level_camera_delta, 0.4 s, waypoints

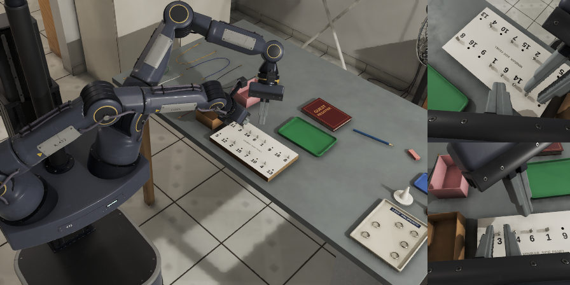R 134 900 1098, 47 75 47, 70 0 -71, 16. L 197 901 1094, -9 84 -54, -99 0 17, 0. Camera 1744, 3 68 74, 100 -4 0

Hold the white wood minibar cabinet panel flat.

R501506502500499499500 L499509497
